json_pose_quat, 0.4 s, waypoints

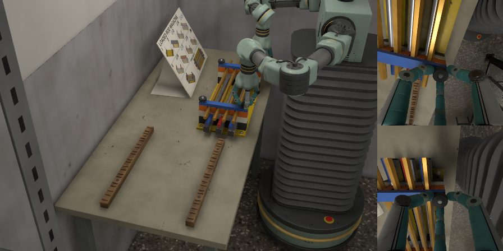R 336 -18 122, -1 0 -100, -81 58 1, 29, tips 0 -23 146, 18 14 147, -19 11 147. L 366 321 122, 0 0 -100, -76 -65 0, 28, tips 0 23 146, 19 -11 147, -18 -10 147. Base. Camera 282 1864 1119, 16 -79 -58, -98 -20 0
{"right": {"position": [0.336, -0.018, 0.122], "rotation": [0.002, 0.458, -0.889, -0.002], "gripper": 0.029, "thumb": [0.000, -0.023, 0.146], "index": [0.018, 0.014, 0.147], "middle": [-0.019, 0.011, 0.147]}, "left": {"position": [0.366, 0.321, 0.122], "rotation": [0.000, -0.907, 0.421, 0.001], "gripper": 0.028, "thumb": [0.000, 0.023, 0.146], "index": [0.019, -0.011, 0.147], "middle": [-0.018, -0.010, 0.147]}, "base": [0.000, 0.000, 0.000]}

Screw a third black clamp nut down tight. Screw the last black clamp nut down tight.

{"right": {"position": [0.337, -0.019, 0.123], "rotation": [0.004, 0.822, -0.570, 0.000], "gripper": 0.034, "thumb": [0.000, -0.026, 0.146], "index": [0.021, 0.014, 0.147], "middle": [-0.021, 0.014, 0.147]}, "left": {"position": [0.367, 0.320, 0.123], "rotation": [-0.001, -0.999, -0.052, 0.002], "gripper": 0.035, "thumb": [0.000, 0.026, 0.146], "index": [0.022, -0.013, 0.147], "middle": [-0.021, -0.011, 0.147]}}
